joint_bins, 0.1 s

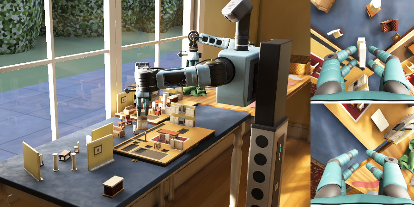R joints 94 66 -81 95 -87 102 -108, 482 -359 201, 0 0 -100, 73 -69 0, 16, tips 19 -17 131, 19 16 131, -19 16 131, -19 -17 131. L joints 81 31 -85 87 -98 90 7, 513 119 76, 0 1 -100, 66 -75 -1, 25, tips 19 21 131, 19 -21 131, -19 -20 131, -19 21 131. Torso joints 650. Base. Camera -605 1765 671, 51 -81 -27, -84 -54 1

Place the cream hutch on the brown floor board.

128 128 128 128 128 128 128 39 128 128 128 128 128 128 128 128 128 128 128 128 128 128 128 128 128 128 128 54 128 126 128 128 130 128 128 130 128 128 126 128 128 128 128 128
